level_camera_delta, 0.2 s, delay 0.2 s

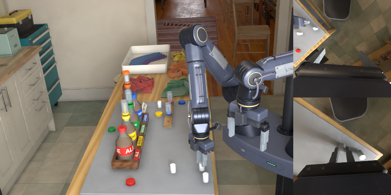R 153 916 1246, 0 100 0, 52 0 -86, 22. L 263 640 971, 0 100 0, 63 0 -78, 110. Base. Camera 1829, -4 43 90, 100 9 0

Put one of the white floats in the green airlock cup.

R494477505500500500497 L500500500 B500500500
